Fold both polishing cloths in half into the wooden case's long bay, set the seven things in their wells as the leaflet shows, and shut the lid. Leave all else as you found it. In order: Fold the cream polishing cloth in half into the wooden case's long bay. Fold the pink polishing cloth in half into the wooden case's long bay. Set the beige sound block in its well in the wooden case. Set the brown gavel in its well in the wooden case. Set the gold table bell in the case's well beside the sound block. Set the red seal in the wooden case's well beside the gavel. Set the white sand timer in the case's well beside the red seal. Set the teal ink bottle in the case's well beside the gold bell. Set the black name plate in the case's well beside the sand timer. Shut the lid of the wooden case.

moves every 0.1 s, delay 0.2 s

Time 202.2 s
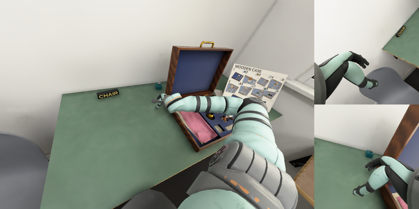C545 R518611364467592521520485597067t513500605i518578606m503579606e600560318 L387561254491597525532526409048t512492605i518430605m503430605e387577172 E459535

R490510517502510503500
R484513529504515503500
R482512540504520503500
R485506547503524504500e451539515
R490497551502527504500e448526516
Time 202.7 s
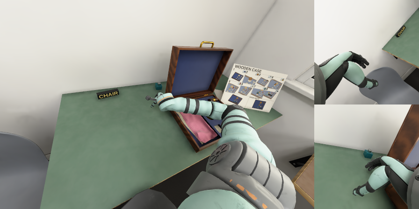C545 R512616377468589532541483589067t513500605i518578606m503579606e589578321 L387561254491597525532526409048t512492605i518430605m503430605e387577172 E459535

R498488552500528504500e449514516
R507481550498529505500e452503516
R516477548497529506500e456494515
R522475546497529507500e459486515
R525479537498526507500
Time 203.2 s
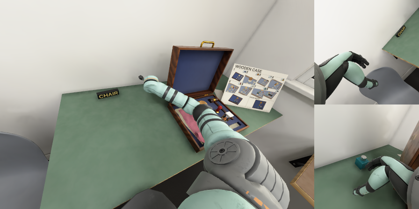C545 R513610405481588543582491557067t513500605i518578606m503579606e564584330 L387561254491597525532526409048t512492605i518430605m503430605e387577172 E459535

R524485528499521506500
R518492518500514504500
R511498509500508502500
R506500503
hold
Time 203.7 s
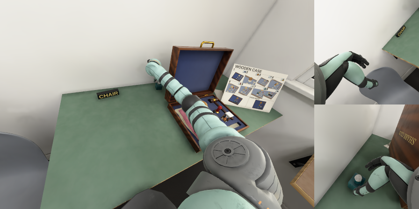C545 R523605419487588545596500527067t513500605i518578606m503579606e552578334 L387561254491597525532526409048t512492605i518430605m503430605e387577172 E459535

hold
hold
R501498499
hold
R502498500
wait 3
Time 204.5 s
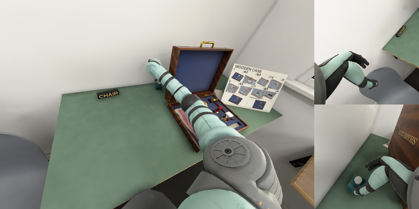C545 R524605419487588545596500526067t513500605i518578606m503579606e552577334 L387561254491597525532526409048t512492605i518430605m503430605e387577172 E459535

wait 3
R498507502500506500500
R496516504500511500500
R496521505500509500500 L500499499
R498522505501505500500
R500517504
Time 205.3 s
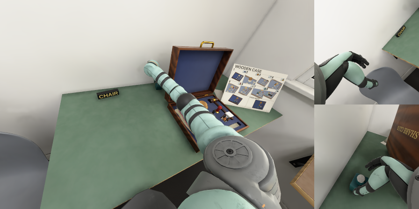C545 R523612421492588546599500516067t513500605i518578606m503579606e544577335 L387561254491597525532526409048t512492605i518430605m503430605e387577172 E459535

R500511502
R501505500500500500500
hold
hold
hold
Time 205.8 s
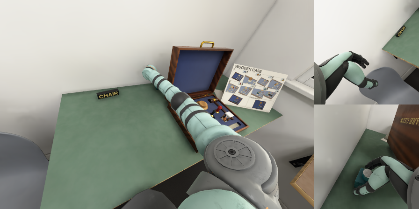C545 R523618423493588547599500514067t513500605i518578606m503579606e540576335 L387561254491597525532526409048t512492605i518430605m503430605e387577172 E459535

hold
R501498497
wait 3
Rt500504500i500496500m500495500
Rt500510500i500491500m500489500
Rt500510500i500490500m500489500
Rt500510500i500490500m500489500
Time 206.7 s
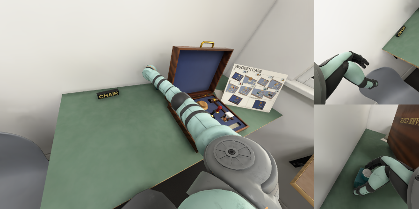C545 R523618423493588547599500514062t513502605i518576606m503576606e540577334 L387561254491597525532526409048t512492605i518430605m503430605e387577172 E459535

Rt500509500i500497500m500494500
Rt500498499i500495499m500501499
Rt500507499i500494499m500496499
Rt501518497i499488498m501492498
Rt502528494i499484497m501490498
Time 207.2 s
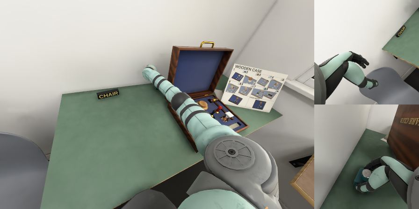C545 R523618423493588547599500514044t513509604i518565605m503567605e540577334 L387561254491597525532526409048t512492605i518430605m503430605e387577172 E459535

hold
Rt502529493i500482496m500488497
Rt502528493
hold
Rt502526494i499484496m500489497
Rt502524495i499485497m500490498
R501493498t501521496i499487497m500491498
R501485498t501520496m500492498
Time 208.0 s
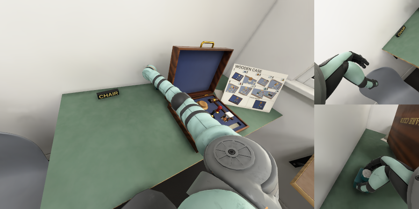C545 R523618423493588547599500514041t513511604i518564605m503565605e540577334 L387561254491597525532526409048t512492605i518430605m503430605e387577171 E459535

R498478494500497500500t501519497i500488498
R494473488500492500500t501518497i500489498
R489471477499484500500t501519497e530508498
R482471464499475500500t501521496i500488498e541511494
R480473455499469500500t501523496i500487498m501491498e543510492
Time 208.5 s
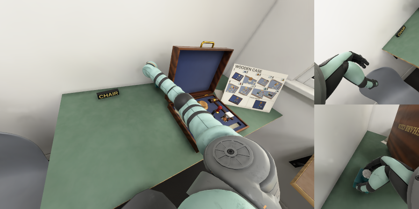C545 R520608420489588546597500523041t513511604i518564605m503565605e549578334 L387561254491597525532526409048t512492605i518430605m503430605e387577171 E459535

R481476452498467500500t501524495i499486497
R484480452498467499500
R489483453498468499500
R496485452498469500500t502523496i500486497
R504487448498468500500
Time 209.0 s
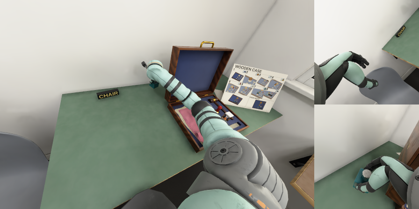C545 R510596395467589532569500572041t512511604i517564605m504565605e572581329 L387561254491597525532526409048t512492605i518430605m503430605e387577172 E459535

R515489447498470500500
R526493450498475500500
R533497457498481500500t502522496i499487498
R537499464498486500500e539509460
R541502470498489501500
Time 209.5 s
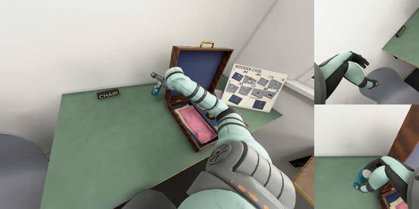C545 R516592368457590510524501597041t513511605i518563605m504565605e599577314 L387561254491596525532526409048t512492605i518430605m503430605e387578172 E459535

R546503472499491501500t501521496i500488497m500492498
R552504473499492500500t501520496e525521442
R557505474499493500500e519521438
R561505476499493500500t502521496e514517437
R563505478499493501500t502524495i499486497m500491497e509511441
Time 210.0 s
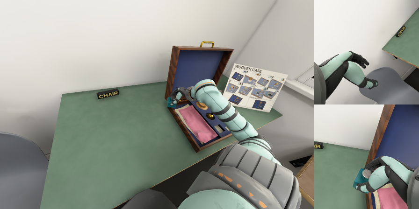C545 R541594352455589500505503600041t513511605i518563605m504565605e613589284 L387561254491596525532526409048t512492605i518430605m503430605e387577172 E459535

R564505481500492501500t502525495e505506448
R565504482500491500500e503502457
R565503484500491500500m500491498e502499466
R565504485501491501500t502526495e502496475
R564506486501490501500e503494484
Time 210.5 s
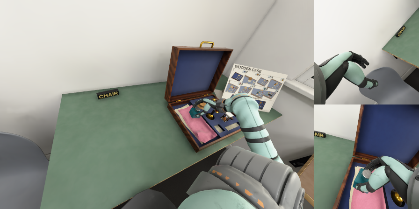C545 R574597341455589492490503599041t513511604i518563605m503565605e616592258 L386561254491596525532526409048t512492605i518430605m503430605e387578172 E459535

R562508488501489500500t502524495e505492493
R555510490501490500500e504493499
R544513492501493500500t501523496
R529514495501495500500
R515513497t501522496i500487498
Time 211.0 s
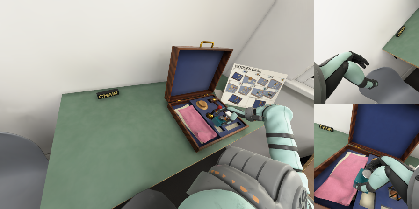C545 R605602335455588486471501596041t513511605i517564605m503565605e617590253 L386561255491596525532526409048t512492605i518430605m503430605e387578172 E459535

R506508499500499500500i500488498m500492498
R502503499t501521496
hold
hold
hold
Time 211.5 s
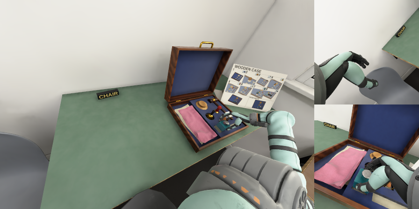C545 R611607334455588485468500595041t513511605i518564605m503565605e616591254 L386561255491597525532526409048t512492605i518430605m503430605e387578172 E459535

Rt501522496
hold
R500498500
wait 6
R499502499501499500500
R497506500502498500500t500522496
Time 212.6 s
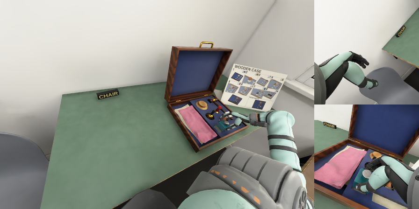C545 R611607334455588485468500595041t513511605i518564605m503565605e616591254 L386561255491597525532526409048t512492605i518430605m503430605e387578173 E459535

R498507500
R499507499
R500507499
R501507499
R500506499
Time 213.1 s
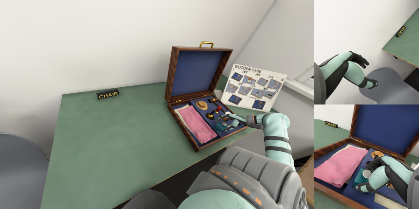C545 R611612334456588485466498594041t512511605i518564605m503565605e614594255 L386561255491597525532526409048t512492605i518430605m503430605e387578172 E459535

R500504499
R500502499e497505503
hold
hold
hold
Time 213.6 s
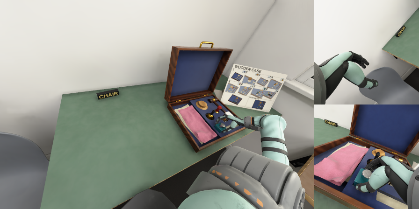C545 R611614334456588485466498594041t512511605i518564605m503565605e613596255 L386561255491597525532526409048t512492605i518430605m503430605e387578173 E459535

Rt500511499i500494499m501495499
R500498499t499500500i500499500m500499500
Rt500499500i500501500m500501500
R501498499t500499500i500502500m500502500
R501497499t500499500i500502500m500502500
R500495499t500498500i500503500m500503500
R500488499t500493500i500509500m500508500
R500479499t500494500i500509500
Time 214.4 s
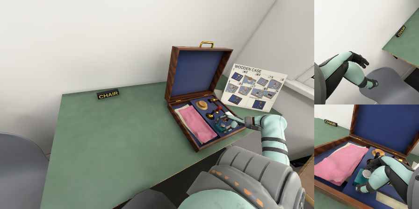C545 R611613334456588485466499594047t512508605i518567606m503568606e613595255 L386561255491597525532526409048t512492605i518430605m503430605e387578172 E459535

R500472499t500496500
R498470500t500499500
R488475503501499500500
R475482506501498500500e501499506
R460486510502497499500e498505510
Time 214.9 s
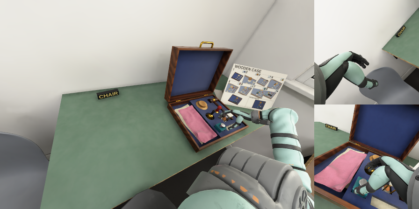C545 R608601335456589486465498594061t512502605i518576606m503575606e618588255 L386561255491596525532526409048t512492605i518430605m503430605e387578173 E459535

R448488514503497498500e497506514
R441489515503497497500e496507520
R438490516503496497500e495507527
R437492516503496498500e494505532
R437492517503497498500e493503536
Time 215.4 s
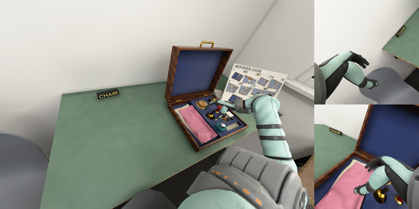C545 R581595343462591487460496591061t512502605i518576606m503575606e617590264 L387561254491597525532526409048t512492605i518430605m503430605e387577172 E459535

R438492517504497497500e491500541
R437492518504497497500e489497546
R438493518504497497500e486494548
R440494517504498496500e483491549
R443494516505499496500e480488548
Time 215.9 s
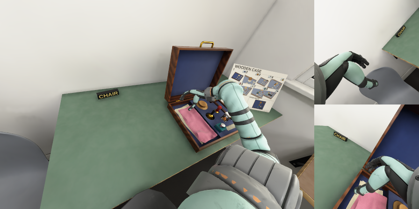C545 R547592353468594490454494588061t512502605i518576606m503575606e612589287 L387561254491597525532526409048t512492605i518430605m503430605e387578172 E459535

R445494516505499497500e477487547
R443495517505499497500e471485548
R440497518505499496500e463484549
R438498519506499496500e455490546
R438500519506500497500e447498540
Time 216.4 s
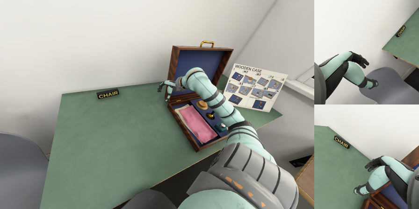C545 R515590362477597497451491587061t512502605i518576606m503575606e598580313 L387561254491597525532526409048t512492605i518430605m503430605e387577172 E459535

R437502518507500498500m501500500e441507533
R437503517507500498500e437512525
R437506517507500498500
R437508516508500498500
R438511515508500499500
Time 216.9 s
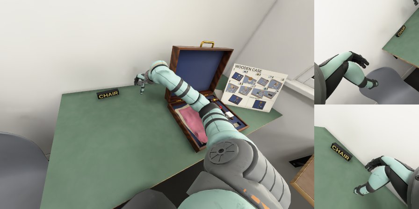C545 R482593373483598507450485585061t512502605i518576606m504575606e567582330 L387561254491597525532526409048t512492605i518430605m503430605e387577172 E459535

R438513515508500500500
R441515514508500500500
R445516513508500500500
R455517510507500500500
R466517507505500500500
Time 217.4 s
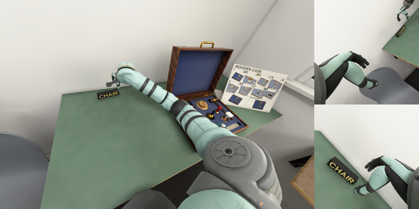C545 R449601382485597520450475583061t512502605i518576606m504575606e536585330 L387561254491597525532526409048t512492605i518430605m503430605e387577172 E459535

R480514504503500500500
R491511502502500500500
R497505501
hold
hold
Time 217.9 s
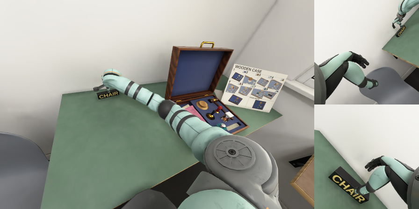C545 R439608385485596525450471582061t512502605i518576606m504575606e526584328 L387561254491597525532526409048t512492605i518430605m503430605e388577172 E459535

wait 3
R502499500
R503499501
hold
hold
R501498499
